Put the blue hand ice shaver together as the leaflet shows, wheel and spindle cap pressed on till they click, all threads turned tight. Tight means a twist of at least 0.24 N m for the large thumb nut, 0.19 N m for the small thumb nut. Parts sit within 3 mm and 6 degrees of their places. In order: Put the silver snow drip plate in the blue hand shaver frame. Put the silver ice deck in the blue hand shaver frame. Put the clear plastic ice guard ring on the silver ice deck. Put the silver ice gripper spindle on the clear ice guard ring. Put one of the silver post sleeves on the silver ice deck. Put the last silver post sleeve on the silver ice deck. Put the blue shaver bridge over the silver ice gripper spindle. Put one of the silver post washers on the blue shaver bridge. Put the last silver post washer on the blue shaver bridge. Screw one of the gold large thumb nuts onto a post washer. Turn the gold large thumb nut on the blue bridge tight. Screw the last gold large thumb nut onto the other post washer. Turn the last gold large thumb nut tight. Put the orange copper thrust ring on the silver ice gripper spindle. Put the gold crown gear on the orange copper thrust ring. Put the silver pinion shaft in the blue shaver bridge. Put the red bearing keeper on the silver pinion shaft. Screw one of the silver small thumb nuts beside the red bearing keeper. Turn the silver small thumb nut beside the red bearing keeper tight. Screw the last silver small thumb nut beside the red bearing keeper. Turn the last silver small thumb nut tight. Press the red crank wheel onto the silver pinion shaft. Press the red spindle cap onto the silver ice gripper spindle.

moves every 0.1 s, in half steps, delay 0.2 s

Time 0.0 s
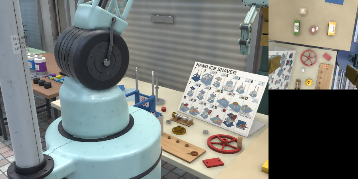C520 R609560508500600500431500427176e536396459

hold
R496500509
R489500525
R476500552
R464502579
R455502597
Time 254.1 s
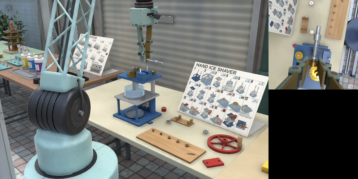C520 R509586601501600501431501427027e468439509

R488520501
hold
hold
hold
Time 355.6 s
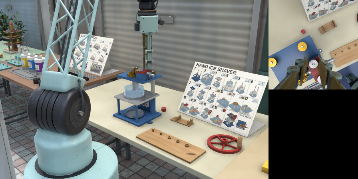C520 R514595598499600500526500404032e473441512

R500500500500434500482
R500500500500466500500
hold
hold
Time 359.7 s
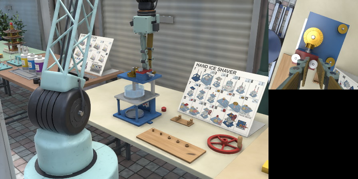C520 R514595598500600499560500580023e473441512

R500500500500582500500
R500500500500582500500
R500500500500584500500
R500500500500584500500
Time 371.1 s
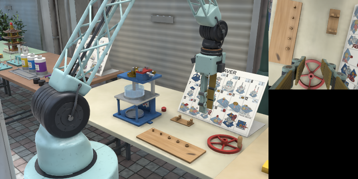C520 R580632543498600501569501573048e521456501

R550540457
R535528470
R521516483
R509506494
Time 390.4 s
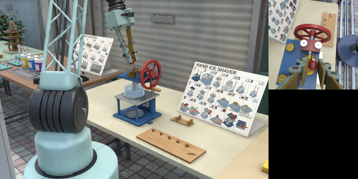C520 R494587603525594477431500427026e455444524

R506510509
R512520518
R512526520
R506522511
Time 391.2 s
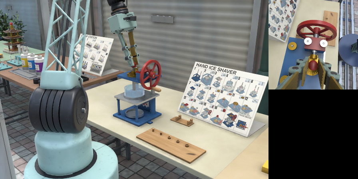C520 R496593606525594476431500428026e457448530

hold
R500502500
R500504500
R500508500
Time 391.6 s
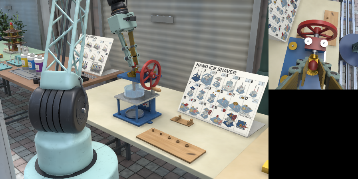C520 R496593607525594477431500428026e457448530

R500508498
R500508500
R500508500
R500508500
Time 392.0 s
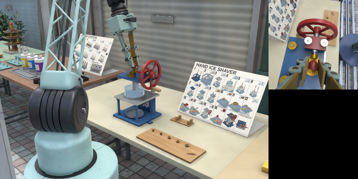C520 R496594606525594477431500428026e457448530

R500508500
R500508500
R500508500
R500508500
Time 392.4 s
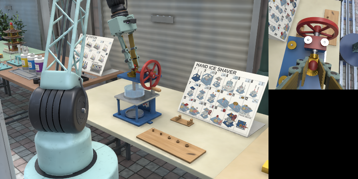C520 R496596606525594477431500428026e457448531

R500510500
R500514500
R500514500
hold
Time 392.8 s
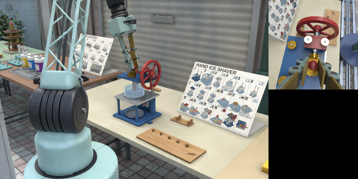C520 R496596606525594477431500427026e457449531

R500500500
hold
hold
hold
hold
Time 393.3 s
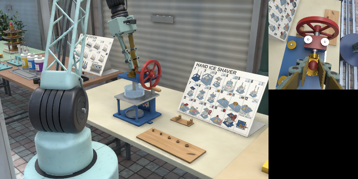C520 R496596606525594477431500428026e458449531

hold
R500500500500500500514
hold
hold
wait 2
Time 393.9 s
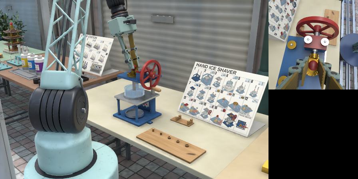C520 R496596606525594477431500428032e457449531

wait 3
R500488500
R500470500500500500540
R500440500502500502540
R500418500506500507540
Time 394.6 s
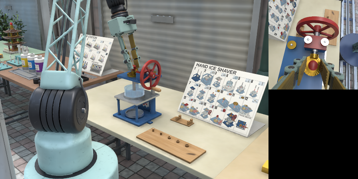C520 R496596607525594477431500428040e457448531

R500410500513500516540
R498416498521500524540
R493428495524500526534
R486442491521500524500
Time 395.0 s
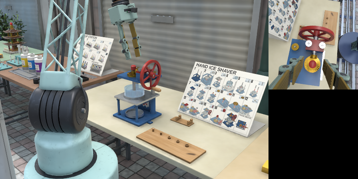C520 R496580607520596482431501427066e457443520

R477462488516500519500
R474474483511502514500
R474486485506502509500
R481496490
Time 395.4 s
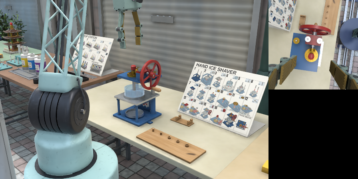C520 R494568605504600497432501427100e459436504

R491500494500500502500
hold
hold
hold
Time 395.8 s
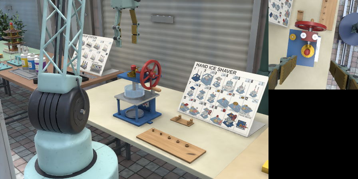C520 R489566602501600500431501428100e457434499

hold
hold
hold
hold
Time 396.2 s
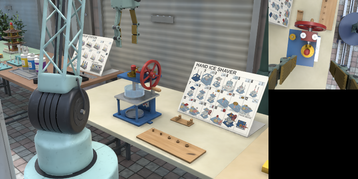C520 R489566602500600500431500428100e457434499

hold
hold
hold
hold
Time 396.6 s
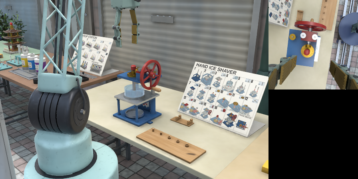C520 R489566602500600500431500428100e457434499

hold
hold
hold
hold
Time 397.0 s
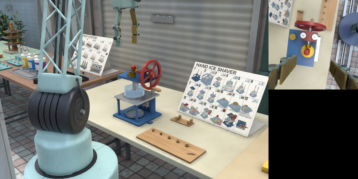C520 R489566602500600500431500428100e457434499

done
